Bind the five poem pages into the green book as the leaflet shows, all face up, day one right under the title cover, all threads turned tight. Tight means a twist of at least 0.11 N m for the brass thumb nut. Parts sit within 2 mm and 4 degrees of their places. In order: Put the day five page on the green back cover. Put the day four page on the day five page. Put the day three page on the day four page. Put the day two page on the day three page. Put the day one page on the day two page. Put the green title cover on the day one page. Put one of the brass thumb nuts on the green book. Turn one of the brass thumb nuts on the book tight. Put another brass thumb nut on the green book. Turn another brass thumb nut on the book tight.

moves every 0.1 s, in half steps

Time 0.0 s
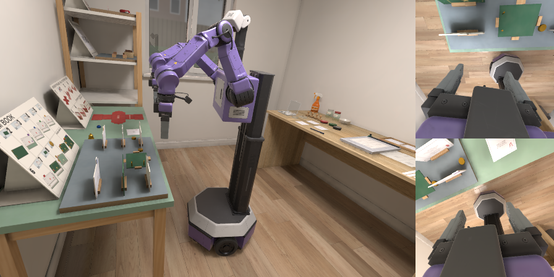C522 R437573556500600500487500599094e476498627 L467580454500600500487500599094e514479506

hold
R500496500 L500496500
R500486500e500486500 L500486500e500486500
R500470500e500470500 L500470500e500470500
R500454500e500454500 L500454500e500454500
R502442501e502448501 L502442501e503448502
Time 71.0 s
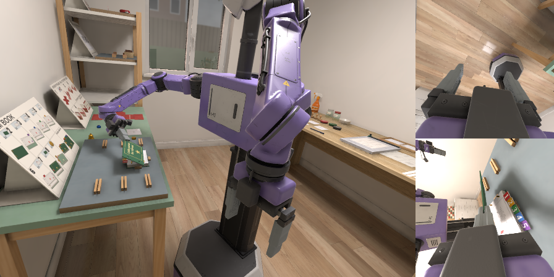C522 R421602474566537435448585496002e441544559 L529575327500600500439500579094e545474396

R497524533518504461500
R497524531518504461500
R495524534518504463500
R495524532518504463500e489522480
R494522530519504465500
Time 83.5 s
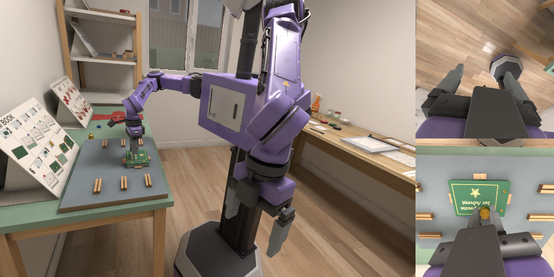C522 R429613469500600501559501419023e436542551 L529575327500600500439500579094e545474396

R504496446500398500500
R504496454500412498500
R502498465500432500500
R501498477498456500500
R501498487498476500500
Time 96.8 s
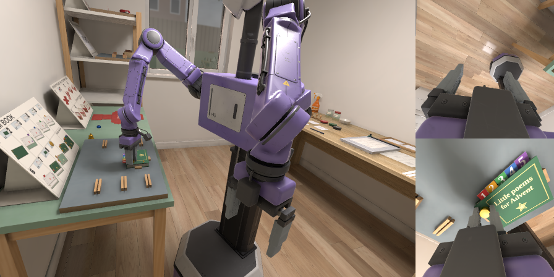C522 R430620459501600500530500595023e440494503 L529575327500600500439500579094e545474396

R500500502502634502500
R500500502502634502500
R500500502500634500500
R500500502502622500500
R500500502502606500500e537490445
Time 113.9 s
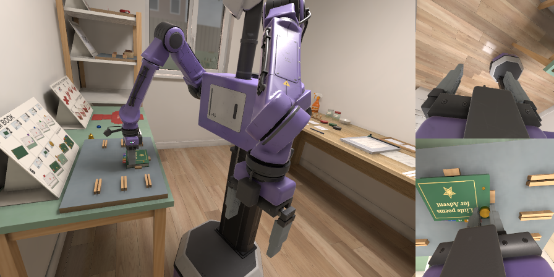C522 R430620459500600500542500409024e465490470 L530575327500600500439500579094e545474396

R500502500500532500500
hold
hold
hold
R500502500500500500510
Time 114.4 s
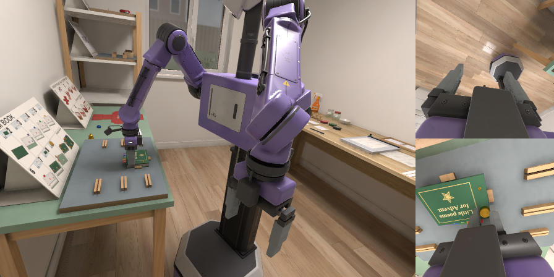C522 R430620459500600500532500405023e468491467 L529575327500600500439500579094e545474396

hold
hold
hold
R500500500500492500500
R502500502502454500500
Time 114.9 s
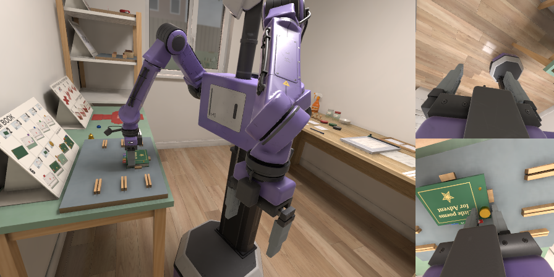C522 R430620459500600500535500406033e468491467 L529575327500600500439500579094e545474396

R502500502502408500500
R500498500500374498500
R500498500500364498500
R498500500500362498500
R500500500500362500500
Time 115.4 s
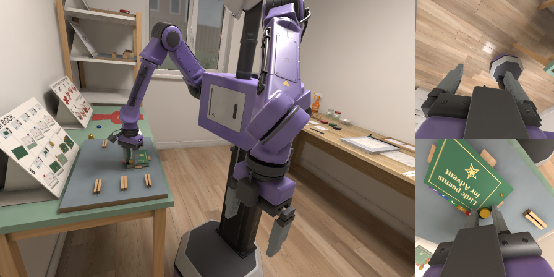C522 R430620459500600501597500474033e463489473 L529575328500600500439500579094e545474396

R500500500500362500500
R500498500500362500500
R500500500500362500500
R500500500500362498500e464500543
R500500500500364498500
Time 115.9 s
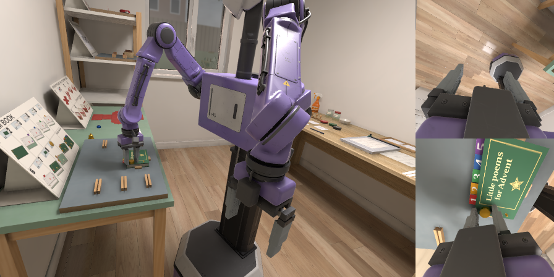C522 R430620459500600500569500573033e456488480 L530575327500600500439500579094e545474396

R500500500500364498500
R500500500500364500500
R500500500500362500500
R500498500500362500500e464510551
R500498500500362500500
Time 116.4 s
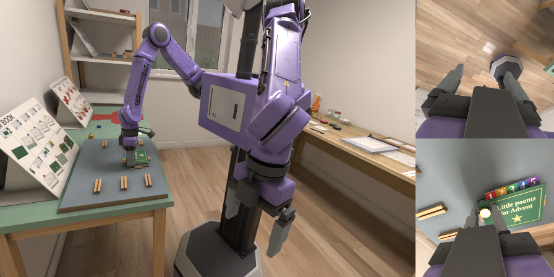C522 R430620459500600500470500595033e449490490 L530575327500600500439500579094e545474396

R500500502500362500500
R500500502500364500500
R500500500500364500500e460528562
R500500500500364500500
R500500500500362500500
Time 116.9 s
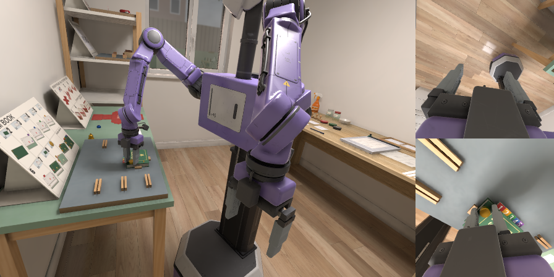C522 R430620459500600500402500519033e440495503 L530575327500600500439500579094e545474396

R500500500500362500500
R500498500500362500500e469542556
R500500500500362500500
R498500500500362500500
R500500500500362500500e481542543
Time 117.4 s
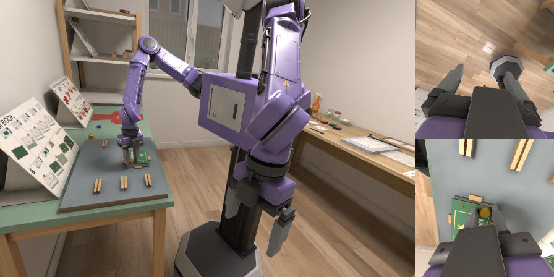C522 R430620459500600500436500423033e434503516 L529575328500600500439500579094e545474396

R500500500500362500500
R500500500500362500500
R500500500500364500500e487538534
R500500500500364500500
R500500500500362500500
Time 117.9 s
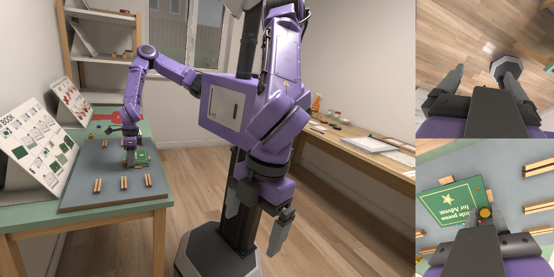C522 R430620459500600500536500407033e431512524 L529575327500600500439500579094e545474396

R500498500500362500500e493530524
R500500500500362498500
R500500500500370498500
R500500500500408500500
hold
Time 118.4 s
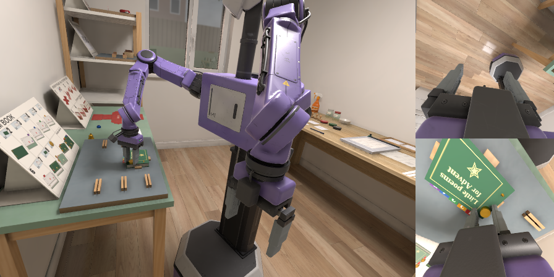C522 R430620459500600501596500472033e430517528 L529575328500600500439500579094e545474396

hold
hold
hold
R500500500500500500467
hold
hold
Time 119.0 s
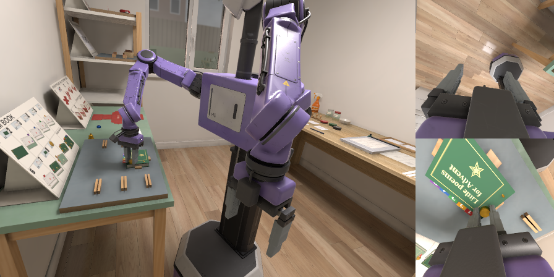C522 R430620459500600501597500474024e430517528 L529575328500600500439500579094e545474396

hold
R500500500500524500500e500500500
R500500500500566500500
R500500500500606500500e502486491
R500500500500624500500
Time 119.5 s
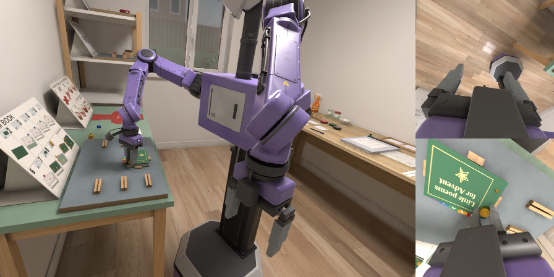C522 R430620459500600500578500437023e430516527 L529575327500600500439500579094e545474396

R500500500500614500500
R500500500500586500500
R500500500500490500500
hold
hold
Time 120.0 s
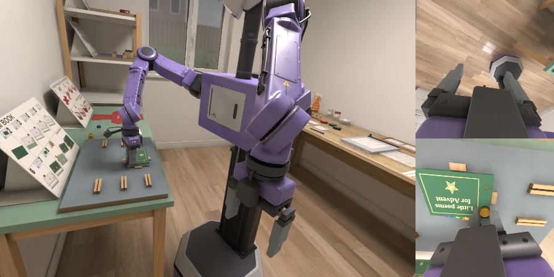C522 R430620459500600500560500420023e430514525 L530575327500600500439500579094e545474396

hold
hold
R498500500500508500500e499504504
R498500500500518500500
R500500500500520500500
hold
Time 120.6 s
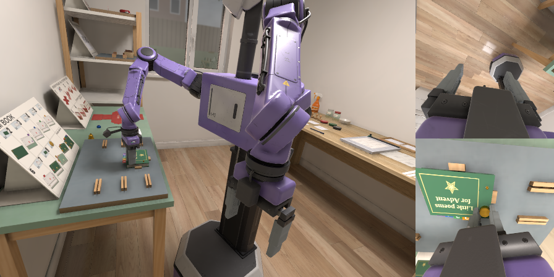C522 R429620459500600500555500417023e430514526 L529575328500600500439500579094e545474396

hold
R500500500500500500500
hold
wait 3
R500500500500510500500
R500500500500520500500
